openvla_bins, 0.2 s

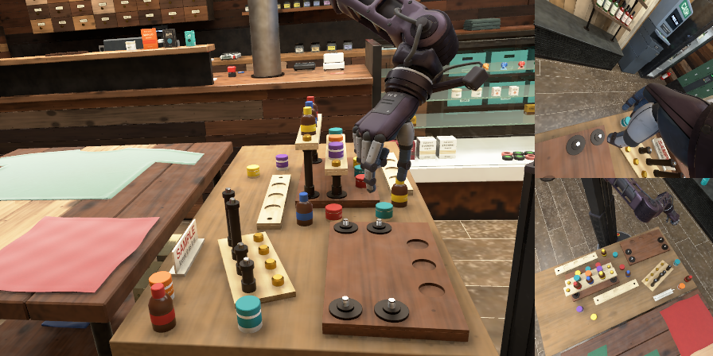R 165 1 608, 7 94 34, -83 25 -50, 30, tips 13 10 105, 13 69 106, 5 37 63, -8 34 56, -18 33 50. Base. Camera 477, -7 -94 -34

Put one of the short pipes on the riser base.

129 137 131 128 128 128 97 128 128 128 128 128 128 128 128 128 128 128 128 128 128 128 128 128 128
